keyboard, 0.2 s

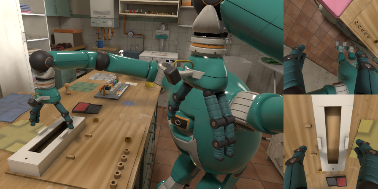R -319 372 615, 1 100 1, -99 1 16, 126, tips 0 -74 146, 12 72 146, -12 72 146. L 113 193 322, 0 100 0, -46 0 89, 126, tips 0 75 145, 12 -74 147, -12 -74 147. Base. Camera 485, 2 36 93, 100 -5 0

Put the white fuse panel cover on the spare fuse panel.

R> f15 s2
